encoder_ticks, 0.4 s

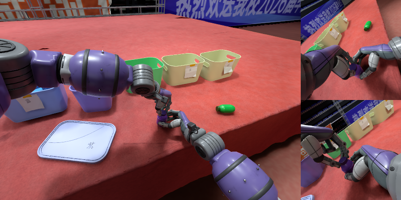R joints 59 22 -48 91 -152 24 -96, 589 63 42, 16 91 -39, 99 -17 1, 37, tips 15 19 124, 21 71 125, 5 72 125, -12 66 122. L joints 125 36 -109 98 62 -47 54, 588 69 88, 0 1 -100, -92 40 0, 17, tips 14 -31 124, 24 -66 125, 5 -59 124, -10 -43 56. Torso joints 387. Camera 182 21 477, 76 19 -63, 24 -97 0
2717,2302,1503,3085,318,2317,956,37,15,19,124,21,71,125,5,72,125,-12,66,122,3471,2455,803,3168,2751,1511,2657,17,14,-31,124,24,-66,125,5,-59,124,-10,-43,56,387

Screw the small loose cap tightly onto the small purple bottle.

2719,2298,1500,3076,318,2318,954,22,16,59,110,20,49,118,5,60,122,-12,61,120,3430,2463,852,3028,3191,1595,1900,2,20,-66,107,21,-45,118,5,-46,118,-10,-42,56,387
